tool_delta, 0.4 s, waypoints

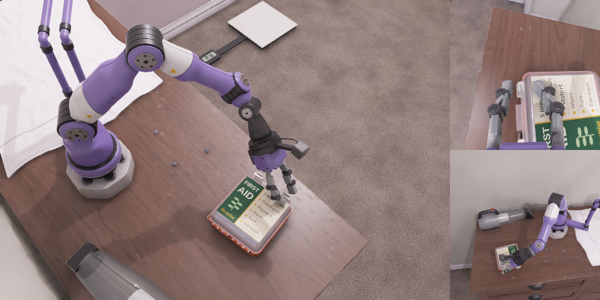R 130 798 410, 39 75 -54, -64 -20 -74, 36. Camera 861, 0 84 55, 100 0 0

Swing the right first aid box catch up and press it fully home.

R495502477501498502493
